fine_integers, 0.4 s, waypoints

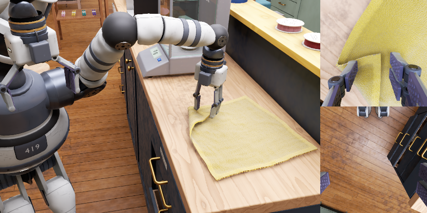R 281 5 1128, 0 0 -100, 0 100 0, 120. L 317 477 942, -4 -1 -100, 96 29 -4, 49. Camera 885 -177 1469, -66 54 -52, 63 77 0
28124,487,112814,6,-31416,-6,11995,31676,47677,94159,-18535,-25041,520,4900

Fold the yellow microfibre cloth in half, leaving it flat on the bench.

28107,486,112812,8,-31415,-2,12000,31580,47575,93424,-18535,-25041,520,2597
